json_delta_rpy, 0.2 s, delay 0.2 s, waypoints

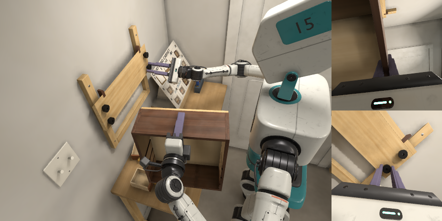R 719 -167 399, 98 16 8, 7 -77 63, 29. L 375 203 494, 26 -97 0, 0 0 100, 12. Base. Camera 156 656 1040, 37 -60 -70, -90 -42 -11

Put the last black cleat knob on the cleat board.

{"right": {"position": {"x": 1.7, "y": 0.4, "z": -1.5}, "rotation": {"roll": 51.4, "pitch": 4.0, "yaw": 2.5}, "grip": 0.00}, "left": {"position": {"x": -1.1, "y": -0.7, "z": 3.8}, "rotation": {"roll": -0.6, "pitch": -0.2, "yaw": 0.0}, "grip": 0.00}}
